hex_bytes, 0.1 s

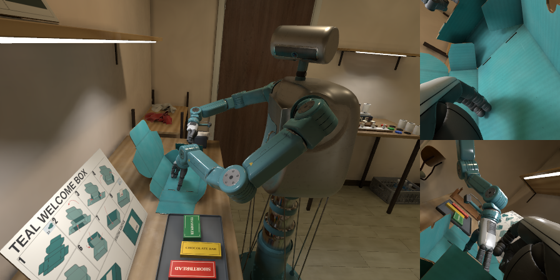R -61 496 1118, -7 87 -49, -12 -50 -86, 28, tips 16 17 106, 16 78 108, 6 44 74. L -107 595 940, -20 98 -4, 32 2 -95, 85, tips 13 5 124, 18 -94 125, 4 -95 125. Base. Camera 611, 3 38 93, 100 -7 0

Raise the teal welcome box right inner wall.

80E8A08497B0806801B3780080080080080080080080080080080080080080080026C800800800800800800800800800800800800
